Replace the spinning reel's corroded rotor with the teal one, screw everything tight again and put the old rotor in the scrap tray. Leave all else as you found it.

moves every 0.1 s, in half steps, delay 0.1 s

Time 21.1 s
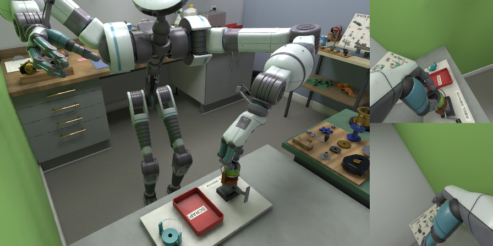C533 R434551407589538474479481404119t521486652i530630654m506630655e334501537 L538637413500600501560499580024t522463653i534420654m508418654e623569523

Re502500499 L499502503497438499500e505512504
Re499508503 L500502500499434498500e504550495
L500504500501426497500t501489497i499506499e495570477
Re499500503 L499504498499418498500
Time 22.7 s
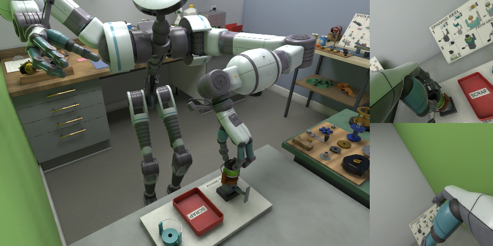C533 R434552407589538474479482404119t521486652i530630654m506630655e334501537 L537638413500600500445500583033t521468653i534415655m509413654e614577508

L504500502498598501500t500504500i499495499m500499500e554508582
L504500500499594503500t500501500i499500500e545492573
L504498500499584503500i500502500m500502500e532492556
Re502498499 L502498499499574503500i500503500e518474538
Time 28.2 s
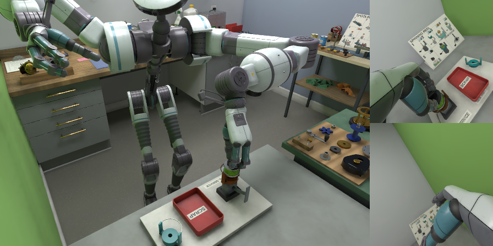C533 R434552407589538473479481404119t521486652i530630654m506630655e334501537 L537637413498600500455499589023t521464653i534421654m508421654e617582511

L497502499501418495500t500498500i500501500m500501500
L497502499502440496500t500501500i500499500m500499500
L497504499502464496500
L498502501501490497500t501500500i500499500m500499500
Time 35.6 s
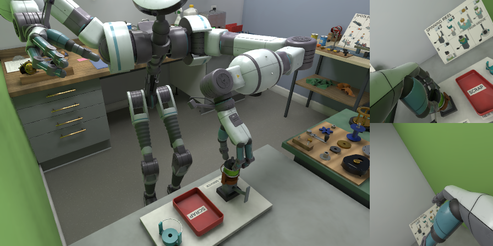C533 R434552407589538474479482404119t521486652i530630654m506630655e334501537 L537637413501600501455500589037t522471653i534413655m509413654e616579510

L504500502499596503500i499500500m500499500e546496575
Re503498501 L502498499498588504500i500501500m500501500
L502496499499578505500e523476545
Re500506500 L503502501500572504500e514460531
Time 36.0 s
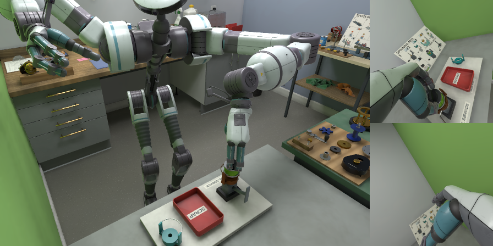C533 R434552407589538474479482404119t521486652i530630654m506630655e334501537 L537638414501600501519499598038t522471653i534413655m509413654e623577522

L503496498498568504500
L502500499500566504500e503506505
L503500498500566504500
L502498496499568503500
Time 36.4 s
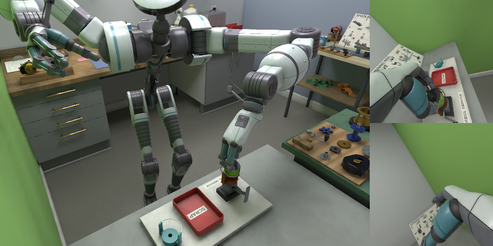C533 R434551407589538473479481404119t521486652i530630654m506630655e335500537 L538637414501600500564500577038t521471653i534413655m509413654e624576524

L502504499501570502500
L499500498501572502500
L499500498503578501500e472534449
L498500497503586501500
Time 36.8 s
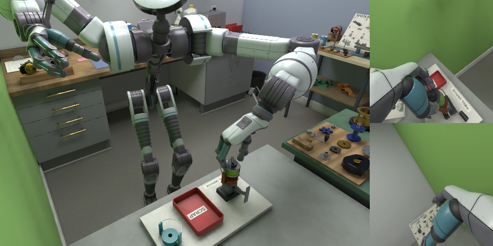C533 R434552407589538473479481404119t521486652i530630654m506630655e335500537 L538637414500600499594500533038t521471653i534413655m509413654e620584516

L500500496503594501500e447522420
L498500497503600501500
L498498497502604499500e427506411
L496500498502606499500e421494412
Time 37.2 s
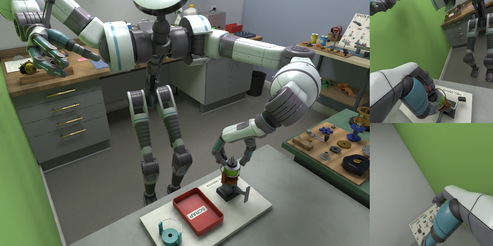C533 R434552407589538473479481404119t521486652i530630654m506630655e335500537 L538637413499600499593500462038t521471653i534413655m509413654e608589500

L496500498503598498500t500499500i500503500m500503500
L496500498502578496500t500496500i500505500m500505500e439486441
L497500499502554496500e458476462
L500498500501526497500i500505500m500505500
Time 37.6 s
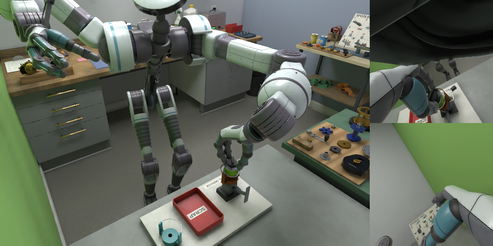C533 R434552407589538474479482404119t521486652i530630654m506630655e335501537 L538638413499600500556500417031t522468653i534417655m509417654e596586487

Lt500497500i500505500m500505500
Li500505500m500505500
L500500500t500501500i500501500m500501500
L500500500t500494499i499502499m500502499
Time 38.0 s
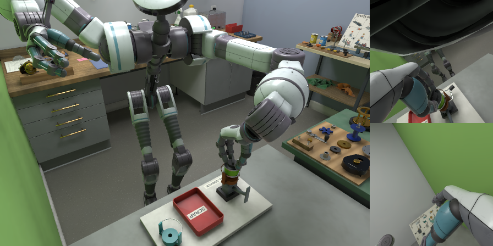C533 R434552407589538474479481404119t521486652i530630654m506630655e334501537 L538637413499600500554500416027t521468653i534421655m509420655e595585487

L500500500502496499500t501487497i499505498m499505498
L500500500500484500500t501483496i499507498m499507497
L501500502500464500500t501485496e524500520
L504500502500440500500t502485497i499509498m500508497
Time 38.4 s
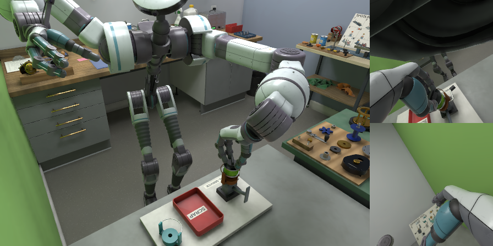C533 R434552407589538474479482404119t521486652i530630654m506630655e334501537 L538637413500600500564500424024t521465652i534421654m509420654e598585489

L503500501500412500500e563504560
L501500502500394500500
L502500503499388503500e581494594
L502500503498390504500
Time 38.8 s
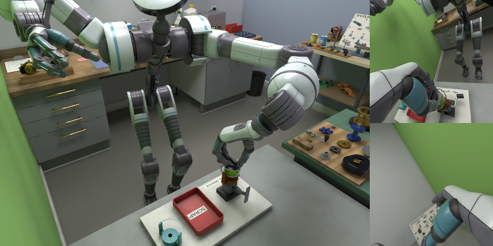C533 R434552407589538474479482404119t521486652i530630654m506630655e334501537 L538637413502600501599499485024t521465653i534421655m509421654e611585504

L502500503497402502500e562476591
L500502504498412504500
L501502502498420504500e536466563
L501502502497428502500
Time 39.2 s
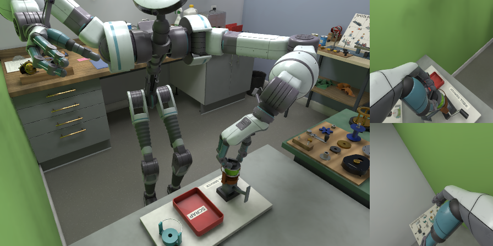C533 R434552407589538474479482404119t521486652i530630654m506630655e334501537 L538637413500600501586499551024t521465653i534421655m509421654e621578519

L499500503497432502500
L498502501498434501500e509458527
L498502501498436501500
L498502501497438499500e502486508
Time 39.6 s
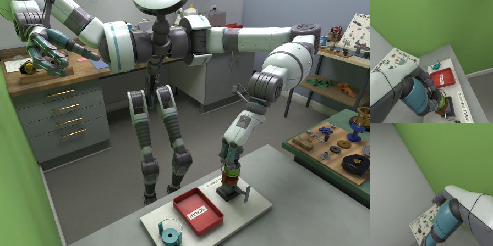C533 R434552407589538474479481404119t521486652i530630654m506630655e334501537 L538637413499600501552499586024t521465653i534421655m509421654e623569524

Re498500501 L498502501499438498500e503526498
L498502501499434498500e502562487
L498502501499424498500t504485496e492566472
L498502501499416498500
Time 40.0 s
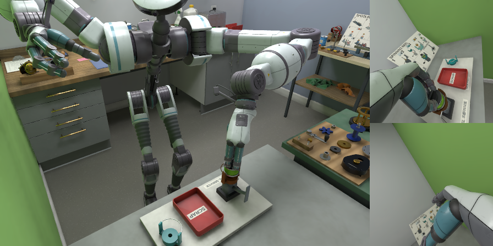C533 R434552407589538474479482404119t521486652i530630654m506630655e334502537 L538637414499600501504499600024t521465653i534421655m509421654e623579521

L497502499499408498500
L495502499501400497500e445486417
L496502498501402495500t501491498i499505499m500505499
L497502499501420495500t500499500i500501500m500501500
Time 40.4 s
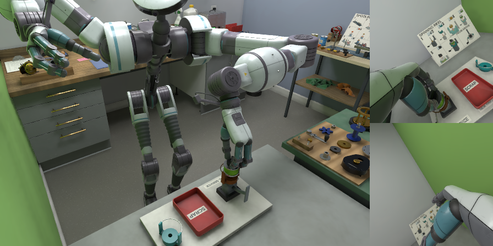C533 R434552407589538473479481404119t521486652i530630654m506630655e334501537 L537637413498600500438499579024t522465653i534421655m509421654e613578507

L497502499500442496500t500501500i500499500m500499500e459498448
L500502500501466497500
L500500500502494496500t501500500i500499500m500499500
L498500501501524497500t501501500i500499500
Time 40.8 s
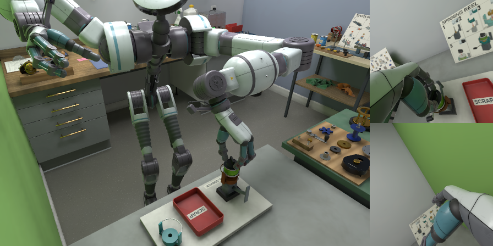C533 R434552407589538474479482404119t521486652i530630654m506630655e334501537 L537637413499600500420499560027t521467653i534419655m509419655e608578500

L501500502500552500500t501504500i500496500m500496500
L502502503500580500500t500507499i499492499m500493499e550500566
L504500502500596500500t500505500i499492499m500492499
L503498501499598503500t499501500i499495499m500496499e554504582
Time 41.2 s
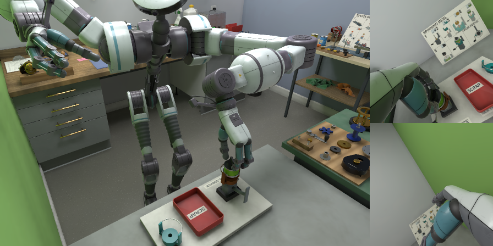C533 R434552407589538474479481404119t521486652i530630654m506630655e334501537 L537637414501600501462500592039t522472653i534412654m509413654e617578512

L503500501498592504500i500500501m500500501e545496573
L503498501498584504500i500502500e533492557
L503498501499576503500i500502500e519472540
L502498499500570504500i500501500e511466526
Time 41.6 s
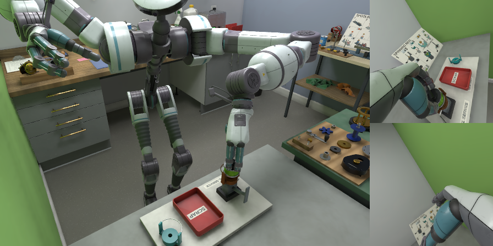C533 R434552407589538474479482404119t521486652i530630654m506630655e334502537 L538638414502600500524499597038t521471653i533413654m509413655e623575523

L501496497500568504500
L503500498500566504500
L503502498500566504500e500530493
Re502496499 L503502498499568503500
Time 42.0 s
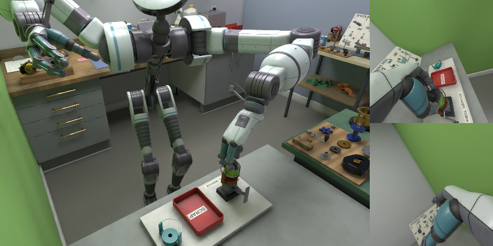C533 R434552407589538474479481404119t521486652i530630654m506630655e334503537 L538637414500600500567500574038t521471653i533413655m509413655e624576523

L499500498501570502500
L499496498501572502500
L500508500503582501500
L500500496503592501500
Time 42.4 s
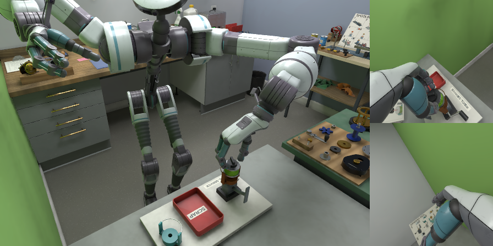C533 R434552407589538473479481404119t521486652i530630654m506630655e335501537 L538637413500600499596500527038t521471653i533413655m509413655e619584515

L498500497503598501500e442522416
L496500498502602499500
L496500498502604499500e423500409
L496500498503606498500i500501500m500502500
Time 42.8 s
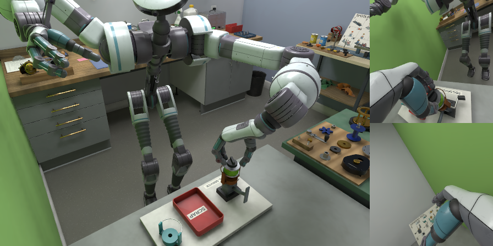C533 R434552407589538473479481404119t521486652i530630654m506630655e335501537 L538637413499600499589501455038t521471653i533413655m509413655e607588498

L499498498502590496500t500497500i500505500m500505500e430488431
L497500499502568496500t500496500i500505500m500506500e448478452
L500498500502542496500t500496500i500506500m500506500
Lt500496501i500506500m500503500
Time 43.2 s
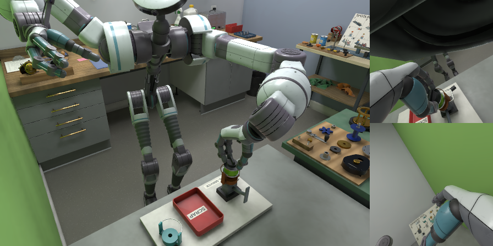C533 R434552407589538474479482404119t521486652i530630654m506630655e335501537 L538637413499600500555500416030t521468653i533418655m509418655e596585487

Lt500496500i500506500m500500499
Lt500499500i500501500m500502499
L500502500500500500500t501493498i500503499m500505498
Lt501489497i499505498m500508498
Lt501488497i499506498e500492500
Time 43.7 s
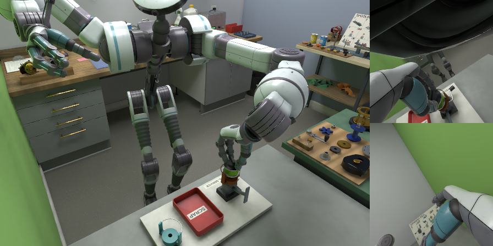C533 R434552407589538474479482404119t521486652i530630654m506630655e334501537 L538637413500600500554500416026t521467653i534420655m509420654e595585487

L500500500500496500500t501488497i499507498m499508498
L500500500500486500500
L503500501500468500500t502487497
L503500501500444500500e540504534
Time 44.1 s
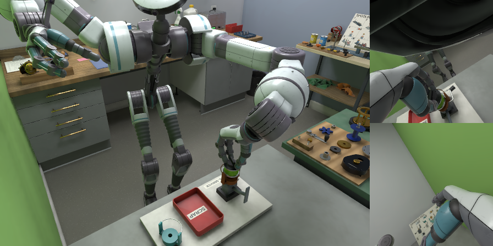C533 R434552407589538474479482404119t521486652i530630654m506630655e334501537 L538637413500600500560500420025t521466653i534421655m509421655e597585489

L503500501500414500500t502485496i499507498m500508497
L502500503500394500500t502483496i499508498m500509497e578502581
L504500502498386501500e582492595
L504500502498390504500t501484496
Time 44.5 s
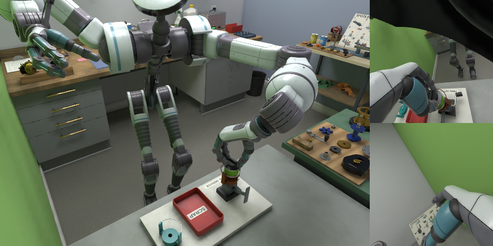C533 R434552407589538474479481404119t521486652i530630654m506630655e334501537 L538637413502600501596498473024t522466653i534422655m509421655e611584503

L502502503498402504500e562482586
Re501500502 L499502503498412504500
L499500503497418502500
L501502502497426502500
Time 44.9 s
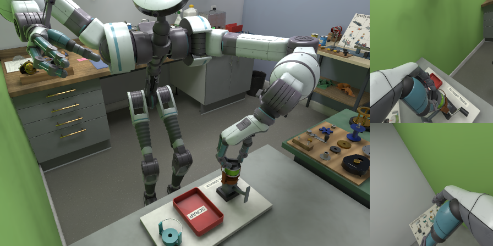C533 R434551407589538474479481404119t521486652i530630654m506630655e334501537 L538637413501600501590499543024t521466653i534422655m509421655e621577518

L499502503498434501500
L499502503498438501500e509458527
L499502503498438501500
L499502503498438501500e501478509
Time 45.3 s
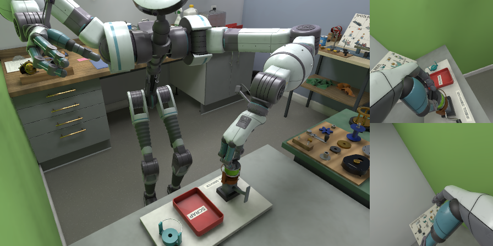C533 R434552407589538474479481404119t521486652i530630654m506630655e334500537 L538637413500600501559499581024t521466653i534422655m509421655e623569524

L497502502499436498500e503520498
L498502501499436498500e500554488
L500504500499426498500e494562475
L500502500499416498500
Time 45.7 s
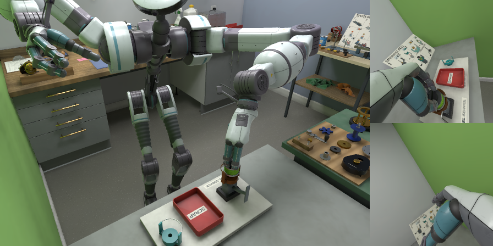C533 R434552407589538474479482404119t521486652i530630654m506630655e334501537 L538637414499600501515500599024t521466653i534422655m509421655e623577522

L497502499501408497500
L495502499501402497500
L495502499500402496500t501489497i499505498m500506498e441492414
L497502499501416495500t500497499i500502499m500502499
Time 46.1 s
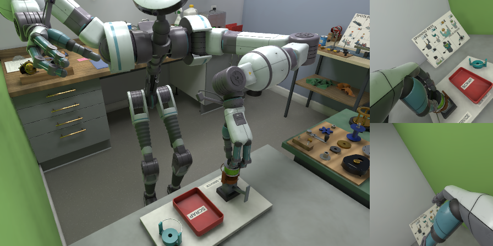C533 R434552407589538474479481404119t521486652i530630654m506630655e335501537 L537637414498600500449499586024t521466653i534422655m509421655e614577508

L497502499502436496500t500501500i500499500m500499500
L498502501501462497500
L500500500501488497500t501500500i500499500m500499500
L500500500501518497500t501501500i500499500m500499500e509492511
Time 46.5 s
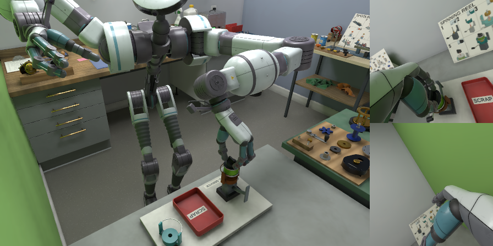C533 R434552407589538474479482404119t521486652i530630654m506630655e335501537 L537637413499600499419499559028t521468653i534420655m509419655e608578500

L501500502501546497500t501503500i500496500m500497500
L502500503500574500500t500506500i499492500m500493500e546500561
L502500503501594502500t500504500i499491500m500492499
L504500502499598503500t500501500i499495500e554508582
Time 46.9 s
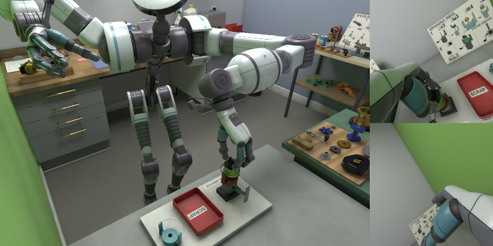C533 R434552407589538474479482404119t521486652i530630654m506630655e334501537 L537637413500600501449499586037t521472653i534414655m509414655e616578511

L503500501498594504500i500499500m500499500e546492575
L503500501498586504500i500502500m500502500
L503500501499578503500e524496544
L502498499499574503500e512468528
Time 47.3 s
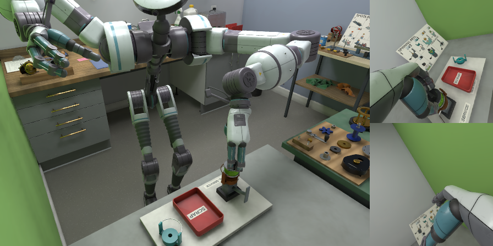C533 R434552407589538474479481404119t521486652i530630654m506630655e334501537 L537637414501600501514499599039t521472653i534412655m509412654e623576522

L503496498499570505500e505472516
L502496496499568505500
L502500499499566503500
L502504499501568502500
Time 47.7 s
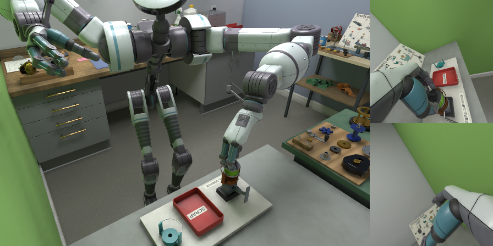C533 R434552407589538474479481404119t521486652i530630654m506630655e335500537 L538637414501600500562500579038t521472653i534413655m509413654e624575524

L501500497501570502500
L499500498501572502500e479536459
L499500498503580501500
L499500498503590501500e456530428
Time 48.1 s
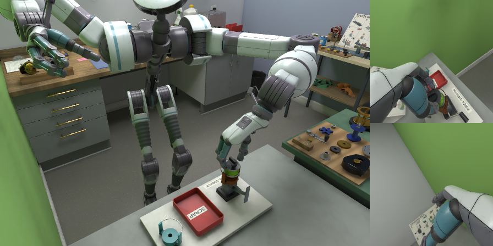C533 R434552407589538474479482404119t521486652i530630654m506630655e335501537 L538637413500600499593500537038t521471653i534413655m509413654e620584515

L498498497503598501500
L498500497502602499500e432512412
L498500497502606499500
L496500498502606499500e419494413
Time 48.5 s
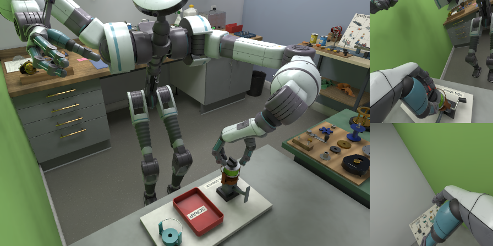C533 R434551407589538473479481404119t521486652i530630654m506630655e335500537 L538637413499600498594500466038t521471653i534413655m509413654e607587498

L496502500503592498500t500497500i500504500m500503500
L496496498502572496500t500496500i500505500m500504500e443480446
L498500501502544496500t500496500i500505500m500504500e465478465
L500498500502518496500t500496500i500505500m500504500
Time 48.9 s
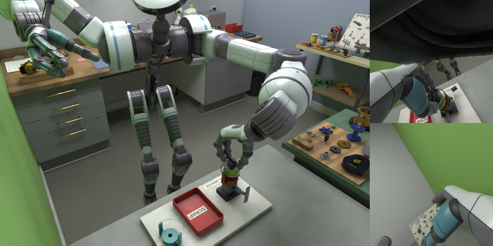C533 R434552407589538474479482404119t521486652i530630654m506630655e334502537 L538637413498600499557500418032t522469653i534417655m509416654e596585487

Lt500496500i500505500m500504500
Lt500496500i500501500m500504500
Lt500499500i500502500m500499500
Lt500493498i499504498m500502499
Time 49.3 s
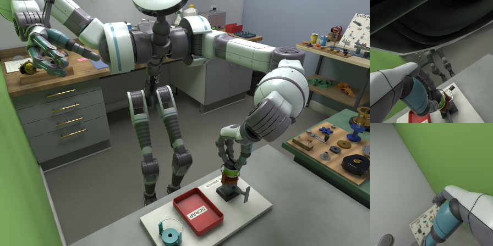C533 R434552407589538474479481404119t521486652i530630654m506630655e334502537 L538637413500600500554500416028t522467654i534419655m509418654e595584486

Lt501488497i499508498m500505498
L500502500t501489497i499507498
L500502500t501489497i499508498
hold
L500502500m500505498
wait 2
L500502500500498500500
L500502500500490500500
